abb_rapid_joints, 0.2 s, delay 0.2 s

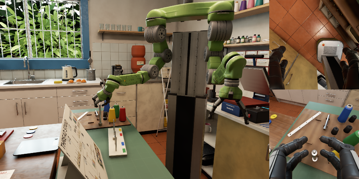R joints 20 -32 71 49 96 111 -33, 338 -488 168, -29 -69 -67, -92 39 0, 28, tips 18 -22 147, 18 22 147, -18 22 147, -18 -22 147. L joints 18 -39 65 89 64 -153 136, 358 288 207, 0 0 -100, 0 -100 0, 126, tips 18 74 147, 18 -74 147, -18 -74 147, -18 74 147. Torso joints 845. Base. Camera 1263 288 484, -86 -47 -18, -48 88 1
T_ROB_R: MoveAbsJ [19.7,-31.6,70.9,49.2,95.6,111.3,-32.8], vmax, fine, tool0;
T_ROB_R: g_MoveTo 27.6;
T_ROB_R: Set_thumb [18.4,-21.9,146.8];
T_ROB_R: Set_index [18.4,21.7,146.8];
T_ROB_R: Set_middle [-18.4,22.1,146.6];
T_ROB_R: Set_ring [-18.4,-21.9,146.7];
T_ROB_L: MoveAbsJ [18.0,-39.1,64.5,89.3,64.3,-153.0,136.3], vmax, fine, tool0;
T_ROB_L: g_MoveTo 126.1;
T_ROB_L: Set_thumb [18.4,74.0,146.6];
T_ROB_L: Set_index [18.4,-74.1,146.5];
T_ROB_L: Set_middle [-18.4,-74.1,146.5];
T_ROB_L: Set_ring [-18.4,74.1,146.5];
Set_torso [844.8];
Set_base [0.0,0.0,0.0];

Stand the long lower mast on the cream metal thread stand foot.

T_ROB_R: MoveAbsJ [28.3,-34.2,75.8,53.9,114.2,112.5,-44.1], vmax, fine, tool0;
T_ROB_R: g_MoveTo 27.5;
T_ROB_R: Set_thumb [18.4,-21.3,147.0];
T_ROB_R: Set_index [18.4,21.4,146.9];
T_ROB_R: Set_middle [-18.4,22.8,146.3];
T_ROB_R: Set_ring [-18.4,-22.1,146.6];
Set_base [0.0,-0.1,0.0];
